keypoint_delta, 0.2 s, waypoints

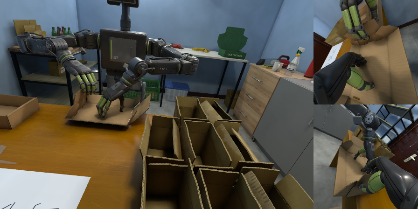R -266 302 651, 24 96 -14, 84 -27 -46, 39, tips 15 16 125, 21 70 125, 4 70 125, -12 71 122, -27 73 109. L -154 366 608, 0 100 0, 88 0 48, 68, tips 15 -7 125, 21 -91 126, 4 -89 125, -12 -92 122, -27 -93 108. Base. Camera 384, 5 46 89, 99 -11 0

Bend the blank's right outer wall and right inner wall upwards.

R477466505511497493490503504t501509499i500495499m500497499r500494500l500499500 L502510501505500503497500499t500504500i500501500m500499500r500500500l500500500 B500500500
